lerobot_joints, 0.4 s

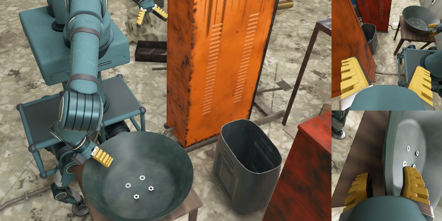R joints 110 87 -14 117 126 77 -110, -24 -346 512, 45 -39 -80, 45 -67 59, 62. L joints 40 57 26 127 22 14 41, 396 79 760, -2 -76 -65, -100 6 -3, 87. Torso joints 59. Camera -170 -1120 1490, 34 64 -69, 89 -46 0
{"right_j1.pos": 110.4, "right_j2.pos": 87.3, "right_j3.pos": -14.2, "right_j4.pos": 116.6, "right_j5.pos": 126.3, "right_j6.pos": 77.0, "right_j7.pos": -109.6, "right_grip.pos": 71, "left_j1.pos": 40.5, "left_j2.pos": 56.5, "left_j3.pos": 25.6, "left_j4.pos": 126.5, "left_j5.pos": 22.2, "left_j6.pos": 14.5, "left_j7.pos": 40.6, "left_grip.pos": 100, "t1.pos": 58.7}

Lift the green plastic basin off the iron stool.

{"right_j1.pos": 110.4, "right_j2.pos": 87.2, "right_j3.pos": -14.1, "right_j4.pos": 116.7, "right_j5.pos": 126.4, "right_j6.pos": 76.9, "right_j7.pos": -109.6, "right_grip.pos": 25, "left_j1.pos": 40.5, "left_j2.pos": 56.5, "left_j3.pos": 25.6, "left_j4.pos": 126.5, "left_j5.pos": 22.2, "left_j6.pos": 14.5, "left_j7.pos": 40.6, "left_grip.pos": 100, "t1.pos": 58.7}
